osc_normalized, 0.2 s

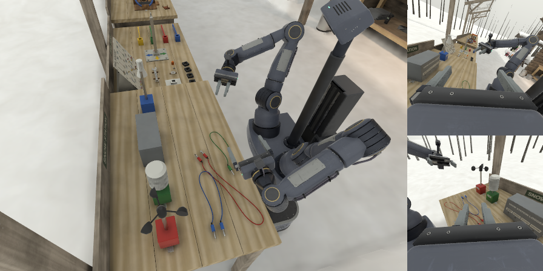R 349 -177 328, 50 82 -27, 86 -51 3, 29. L 372 173 366, 2 -100 -7, -97 -3 25, 110. Base. Camera 668 621 1010, -19 -62 -76, -97 26 3

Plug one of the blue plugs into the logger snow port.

[0.086, 0.259, -0.113, -0.080, 0.023, 0.058, 0.47, 0.000, 0.000, 0.000, 0.000, 0.000, 0.000, -1.00, 0.000, 0.000, 0.000]
